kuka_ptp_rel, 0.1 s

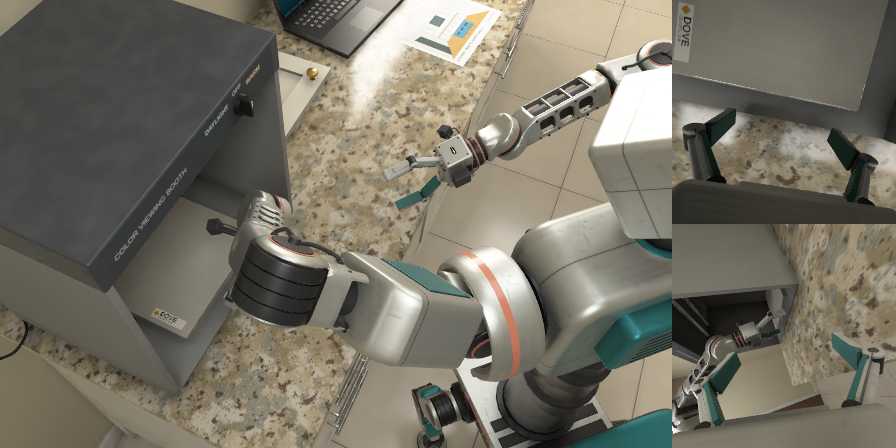R joints 96 8 -107 102 20 -3 -23, 433 261 126, 0 95 -31, 11 -31 -95, 144. L joints -2 130 -27 123 -94 47 59, 395 590 33, 17 17 -97, 70 -71 0, 144. Torso joints 285. Camera -261 629 1167, 53 -18 -83, -33 -94 0

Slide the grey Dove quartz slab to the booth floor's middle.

L: PTP_REL {A1 2.36, A2 0.84, A3 -0.47, A4 1.47, A5 2.88, A6 2.08, A7 -2.53}
